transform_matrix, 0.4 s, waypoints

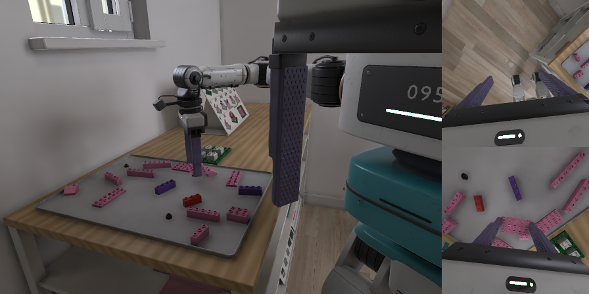R 302 -497 59, 0 0 -100, -18 -98 0, 79. L 428 104 263, 0 0 -100, 0 -100 0, 128. Base. Camera 582 201 386, -44 -83 -34, -88 48 -3
right matrix: 0.983 -0.185 -0.002 0.302 -0.185 -0.983 -0.003 -0.497 -0.001 0.004 -1.000 0.059; gripper: 0.079
left matrix: 1.000 0.000 0.000 0.428 0.000 -1.000 0.000 0.104 0.000 0.000 -1.000 0.263; gripper: 0.128
base: 0.000 0.000 0.000

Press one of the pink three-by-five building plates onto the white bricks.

right matrix: 0.965 0.263 0.003 0.237 0.263 -0.965 -0.002 -0.588 0.002 0.003 -1.000 0.067; gripper: 0.069
left matrix: 1.000 0.000 0.001 0.428 0.000 -1.000 0.000 0.104 0.001 0.000 -1.000 0.263
